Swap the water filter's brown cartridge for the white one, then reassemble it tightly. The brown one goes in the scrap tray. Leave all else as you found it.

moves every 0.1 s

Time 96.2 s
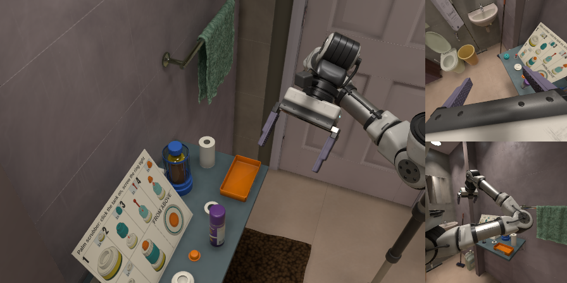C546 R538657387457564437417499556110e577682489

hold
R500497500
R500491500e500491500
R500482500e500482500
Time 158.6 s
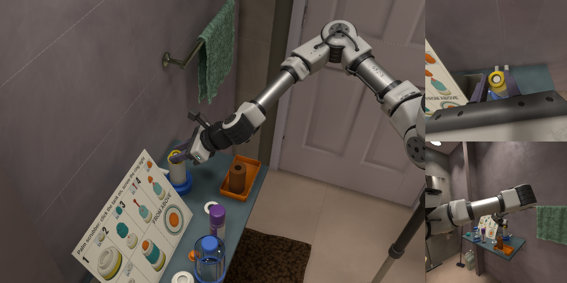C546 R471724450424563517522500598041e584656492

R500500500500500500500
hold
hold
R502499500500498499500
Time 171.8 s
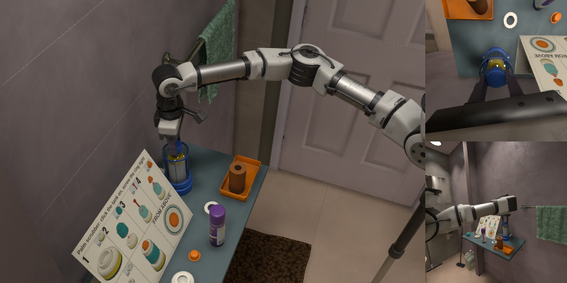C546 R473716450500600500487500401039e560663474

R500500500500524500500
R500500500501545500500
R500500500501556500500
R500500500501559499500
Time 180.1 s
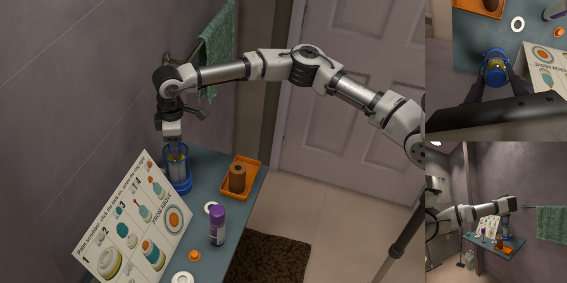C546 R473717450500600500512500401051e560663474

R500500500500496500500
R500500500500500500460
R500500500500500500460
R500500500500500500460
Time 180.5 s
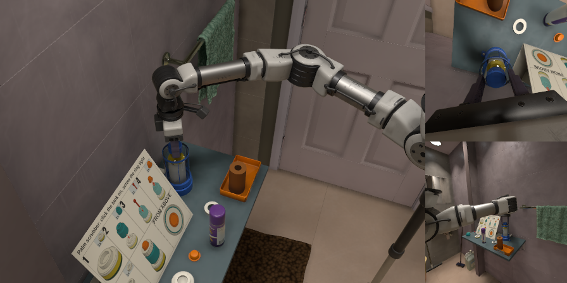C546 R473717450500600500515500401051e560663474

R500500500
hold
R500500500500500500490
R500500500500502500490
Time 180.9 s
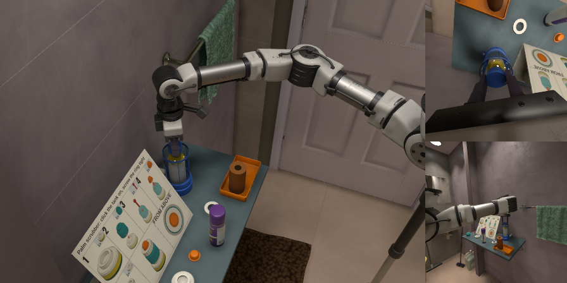C546 R473717450500600500515500401039e560663474

R500500500500518500490
R500500500500539500500
R500500500501553500500
R500500500501556499500
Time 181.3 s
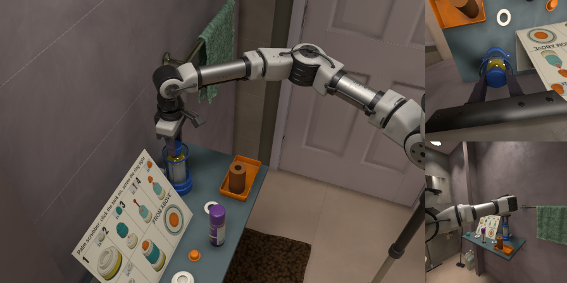C546 R473717450499600500461499408039e560663474

R500500500501557499500
R500500500501557499500
R500500500501556498500
R500500500501556498500
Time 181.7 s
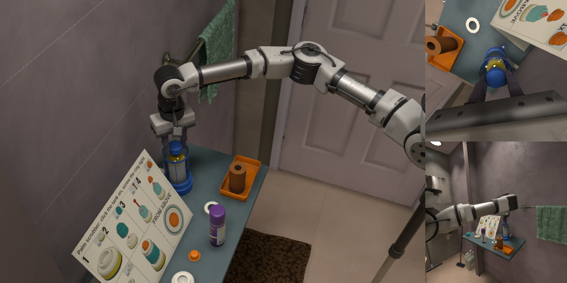C546 R473717450498600499407498463039e561661475

R500500500501557498500
R500500500501557497500
R500500500501557497500
R500500500501556497500
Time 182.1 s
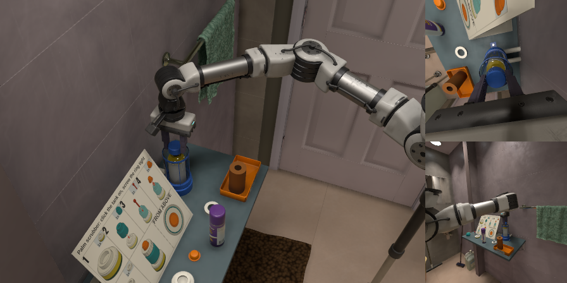C546 R473717450497600500409498541039e561660475

R500500500500556497500
R500500500500555497512
R500500500500539497500
R500500499499518497500
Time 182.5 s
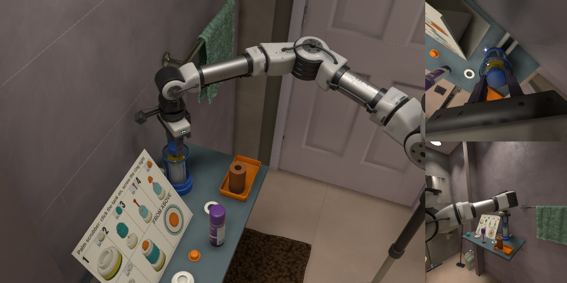C546 R473717450497600501451498587039e562658474

hold
hold
hold
R501500500500498498500
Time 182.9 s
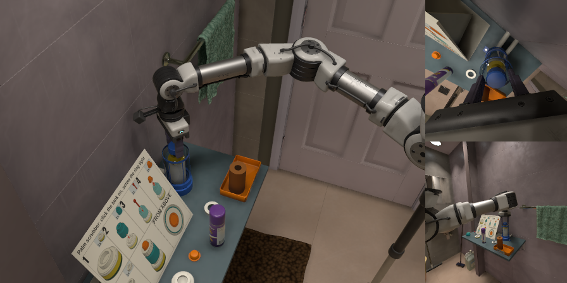C546 R473717450499600500452499588051e561658474

R500500500500482499500
R500500500499461500500
R500500500499447500500
R500500501499444500500
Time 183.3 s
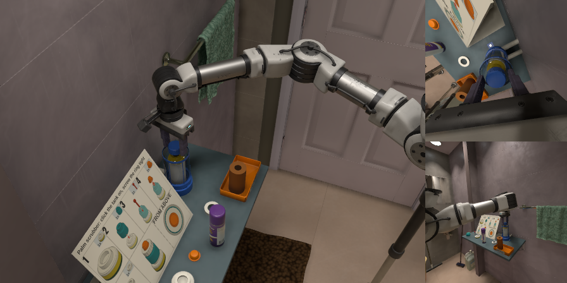C546 R473717450500600500413500550051e560659473

R500500500499443501500
R500500500499443501500
R500500500499443501500
R500500500500444500500
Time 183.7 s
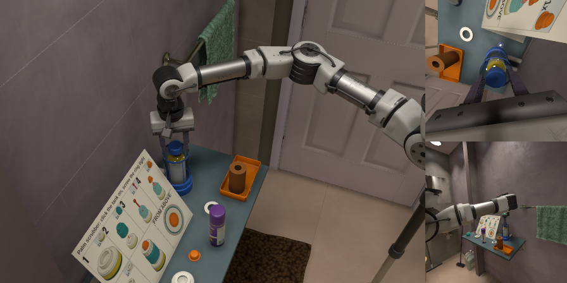C546 R473717450500600500404500472051e560661474

R500500500500444500500
R500500500499443500500
R500500500499443500500
R500500500499444501500
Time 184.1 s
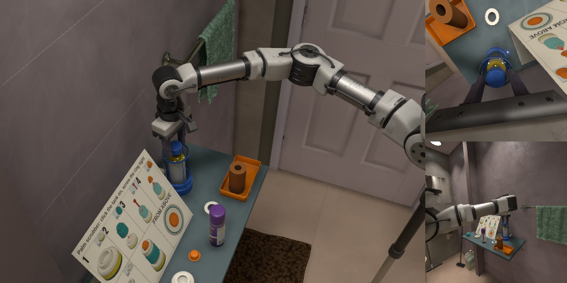C546 R473717450500600500453500412051e560662474

R500500500499444501500
R500500501499445500500
R500500500500461500500
R500500500500482500500
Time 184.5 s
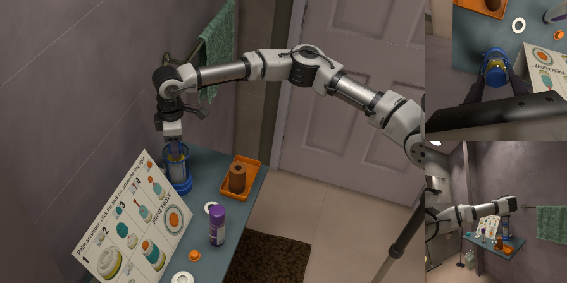C546 R473717450500600500514500401051e560663474

R500500500
R500500500500500500460
R500500500500501500460
R500500500500501500460
hold
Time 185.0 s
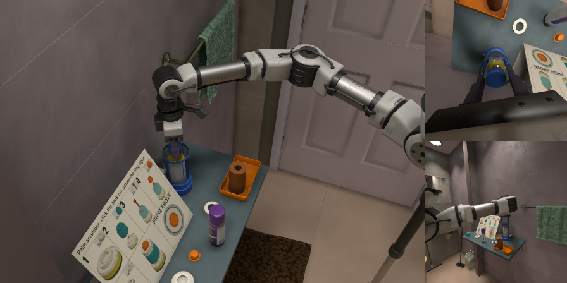C546 R473717450500600500515500401047e560663474

R500500500500500500460
R500500500500500500490
R500500500500501500490
R500500500501517500490
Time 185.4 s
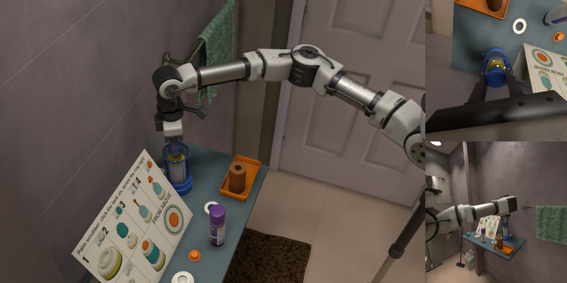C546 R473717450500600500513500401039e560663474

R500500500501537500500
R500500500501550500500
R500500500501553499500
R500500500501553499500
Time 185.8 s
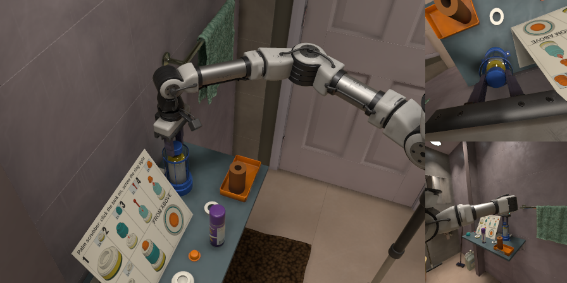C546 R473717450499600499447499415039e561662474

R500500500502553499500
R500500500502554498500
R500500500501554498500
R500500500501554498500
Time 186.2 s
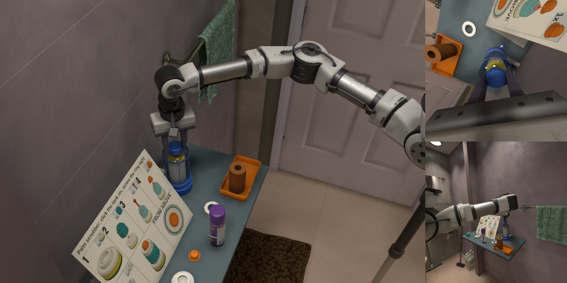C546 R473718450498600499403498475039e561661475

R500500500501553497500
R500500500501553497500
R500500500501553497500
R500500500500548497500
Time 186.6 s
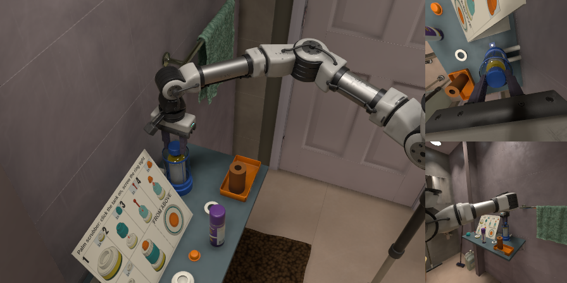C546 R473718450497600500412497547039e562660475

R500500500500541496500
R500500500500531496500
R500500499499524497500
R500500500499519497500
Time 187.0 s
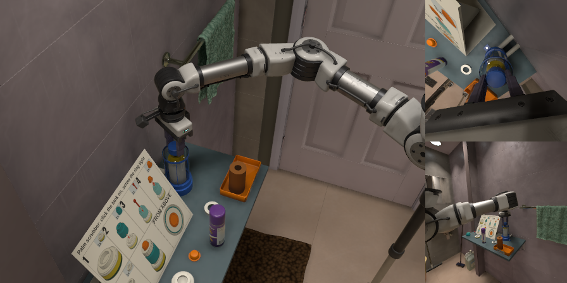C546 R473718450498600501438498579039e561658474

R500500500499515497500
R500500500499510498500
hold
hold
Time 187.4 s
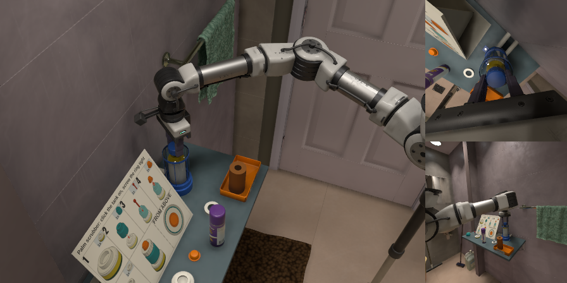C546 R473718450498600502447498585039e561658474

R500500500498501498512
hold
hold
hold
hold
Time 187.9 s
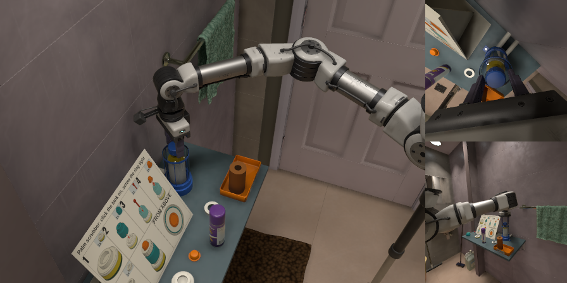C546 R473718450499600500448499585051e561658474

hold
R500500499500498499500
R500500500500481500500
R500500500500460500500
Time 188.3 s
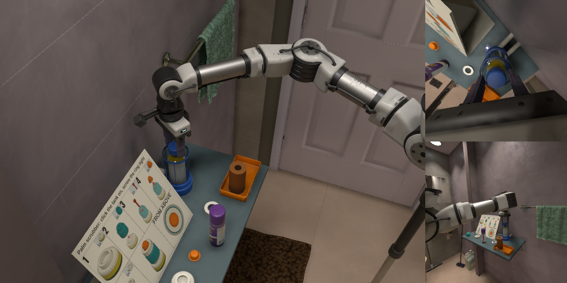C546 R473718450500600500434500575051e560658473

R500500500499446501500
R500500500499444500500
R500500500499460500500
R500500500500482500500
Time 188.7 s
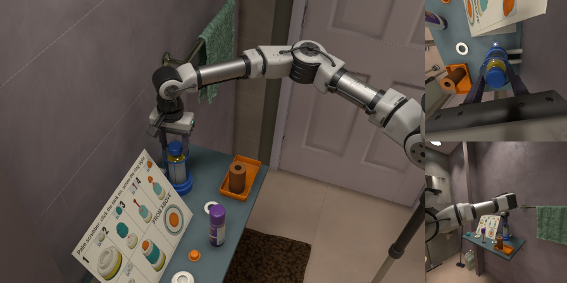C546 R473718450500600500402500521051e560660474

R500500500500496500500
R500500500500500500460
R500500500500500500460
R500500500500500500460
hold
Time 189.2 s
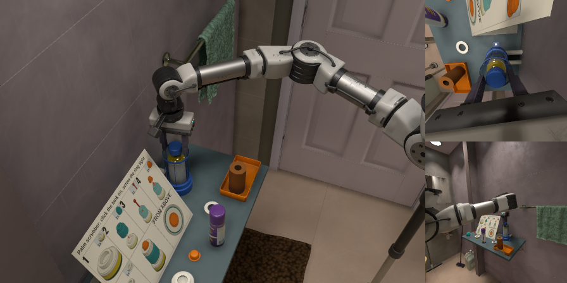C546 R473718450500600500402500519041e560660474

R500500500500500500460
hold
R500500500500501500500
R500500500500505500500
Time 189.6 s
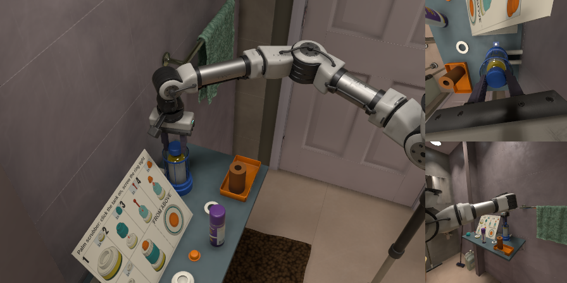C546 R473718450500600500402500520039e560660474

R500500500500510500500
R500500500500510500500
hold
hold
R500500500500505500518
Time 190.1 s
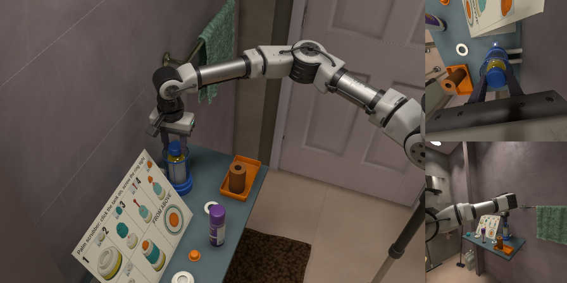C546 R473718450500600500403500526039e560660474

hold
hold
hold
hold
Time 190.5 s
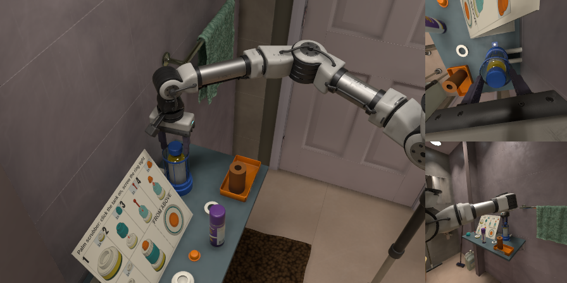C546 R473718450500600500404500529057e560660474

R500492500
R501481500
R507470499
R517464496
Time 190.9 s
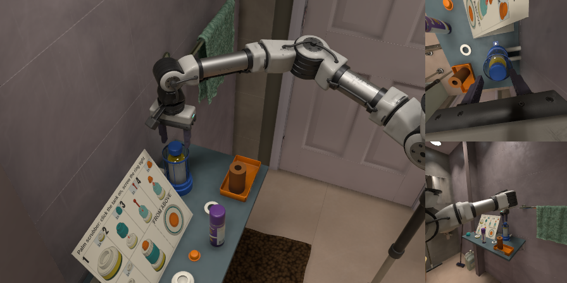C546 R475709450500600500405500530057e561657474

R529466493
R539473490
R539481491
R532486493
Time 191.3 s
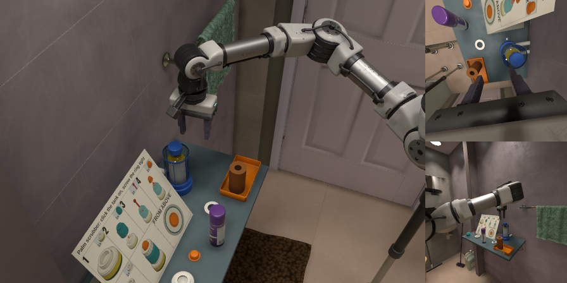C546 R489699446499600500405499530057e571649481

R518493496
R507498498
R501500499
hold
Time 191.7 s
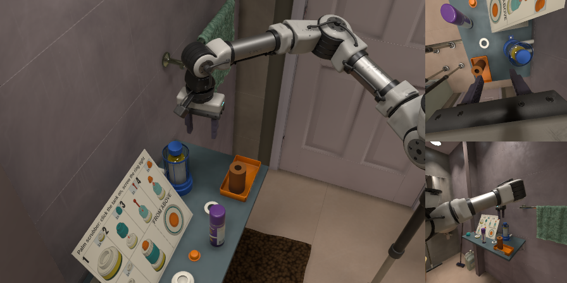C546 R492698445500600500405500530057e575647483

R500500500501500500500
hold
hold
hold
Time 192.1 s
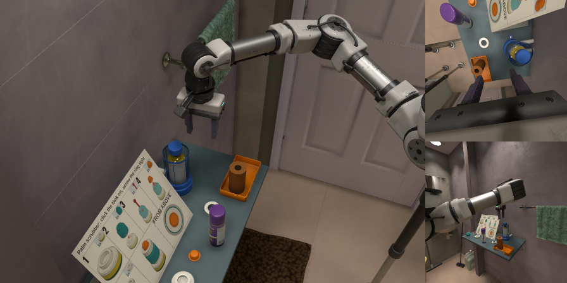C546 R492698445500600501405500530057e574647483

hold
hold
hold
hold
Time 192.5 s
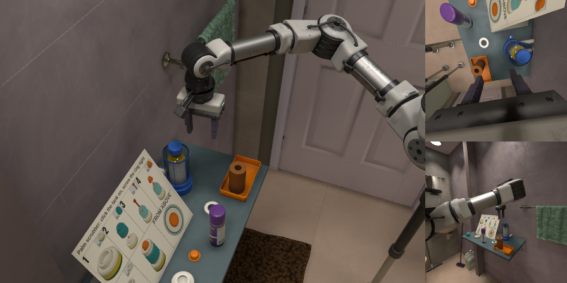C546 R492698445500600501405500530057e574647483

hold
hold
hold
hold
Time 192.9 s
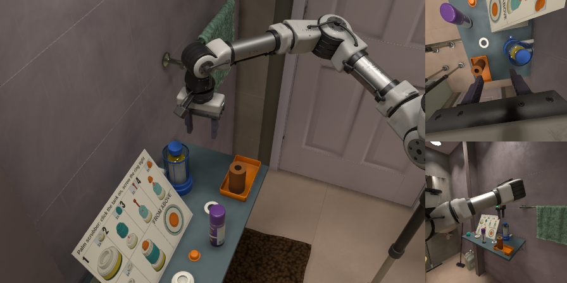C546 R492698445500600501405500530057e574647483

done
